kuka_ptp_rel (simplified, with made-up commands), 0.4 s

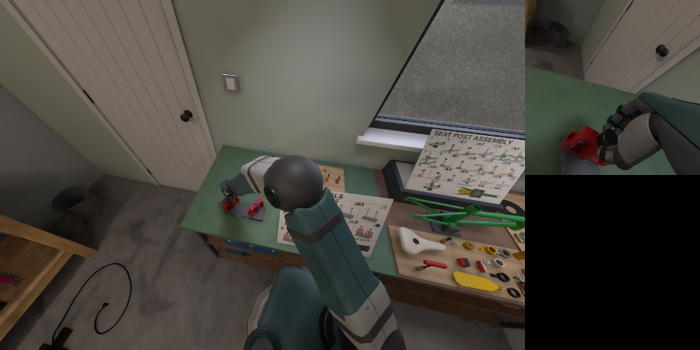R joints -61 44 102 -1 1, 335 532 129, -2 -2 -100, 49 87 -3, 19, tips 15 29 124, 24 63 125, 6 64 125. Torso joints 713. Base. Head 25 52. Camera 8 205 858, 56 26 -79, 42 -91 0

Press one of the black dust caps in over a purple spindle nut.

GRIP(27.2)
SET_thumb({thumb_x -1.9, thumb_y -24.3, thumb_z 6.6})
SET_index({index_x 1.8, index_y 12.8, index_z 2.5})
SET_middle({middle_x 0.6, middle_y 15.1, middle_z 3.6})
